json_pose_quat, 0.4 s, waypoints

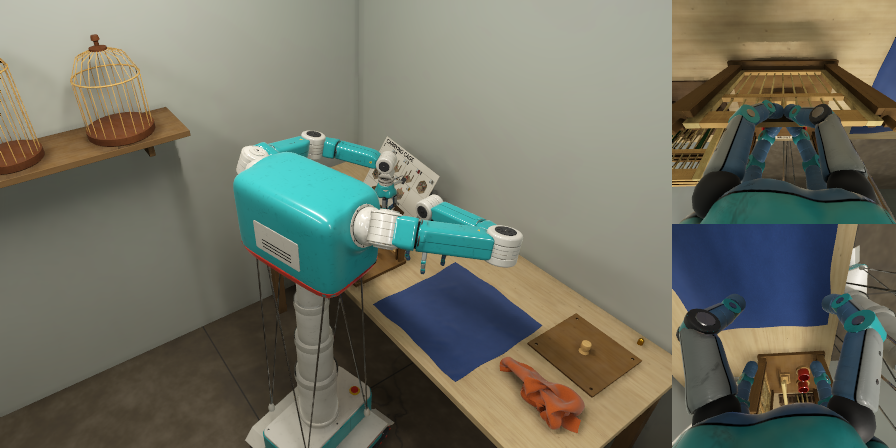R 287 -269 235, 1 -1 -100, -43 90 -1, 100, tips 0 -57 123, 56 0 123, 0 56 123, -56 0 123. L 477 44 201, -1 -1 -100, 49 -87 1, 7, tips 0 9 123, 10 0 122, 0 -11 122, -11 0 123. Base. Camera -884 -936 1353, 60 55 -59, 66 -75 -2
{"right": {"position": [0.287, -0.269, 0.235], "rotation": [0.004, -0.218, 0.976, -0.004], "gripper": 0.100, "thumb": [0.000, -0.057, 0.123], "index": [0.056, 0.000, 0.123], "middle": [0.000, 0.056, 0.123], "ring": [-0.056, 0.000, 0.123]}, "left": {"position": [0.477, 0.044, 0.201], "rotation": [0.005, 0.967, 0.255, -0.006], "gripper": 0.007, "thumb": [0.000, 0.009, 0.123], "index": [0.010, 0.000, 0.122], "middle": [0.000, -0.011, 0.122], "ring": [-0.011, 0.000, 0.123]}, "base": [0.000, 0.000, 0.000]}

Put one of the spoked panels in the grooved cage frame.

{"right": {"position": [0.287, -0.269, 0.234], "rotation": [0.003, -0.212, 0.977, -0.006], "index": [0.057, 0.000, 0.123], "middle": [0.000, 0.057, 0.123]}, "left": {"position": [0.477, 0.044, 0.193], "rotation": [0.005, 0.966, 0.259, -0.005], "gripper": 0.000, "thumb": [-0.002, -0.005, 0.115], "index": [-0.006, -0.001, 0.112], "middle": [-0.006, 0.010, 0.108], "ring": [0.012, -0.001, 0.108]}, "base": [0.000, 0.000, 0.001]}
